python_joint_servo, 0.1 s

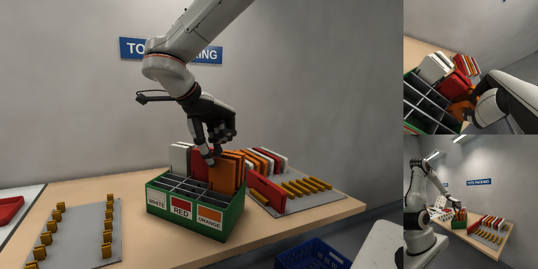R joints -21 17 109 -68 90 79, 532 25 194, -22 -15 -96, 33 -94 7, 7, tips 22 47 177, 22 87 178, 10 64 90, -14 61 80, -31 59 72. Torso joints 542. Base. Camera 146 399 395, 74 -63 -24, -64 -77 2
arm.servo_j([-0.373, 0.300, 1.899, -1.195, 1.574, 1.387])
arm.gripper.move(0.007)
arm.move_thumb(0.022, 0.047, 0.177)
arm.move_index(0.022, 0.087, 0.178)
arm.move_middle(0.010, 0.064, 0.090)
arm.move_ring(-0.014, 0.061, 0.080)
arm.move_little(-0.031, 0.059, 0.072)
torso.move(0.542)
base.move(0.000, 0.000, 0.000)

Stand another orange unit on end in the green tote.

arm.servo_j([-0.371, 0.293, 1.895, -1.197, 1.584, 1.374])
arm.gripper.move(0.010)
arm.move_thumb(0.022, 0.044, 0.176)
arm.move_index(0.022, 0.090, 0.178)
arm.move_ring(-0.014, 0.061, 0.079)
arm.move_little(-0.031, 0.059, 0.073)
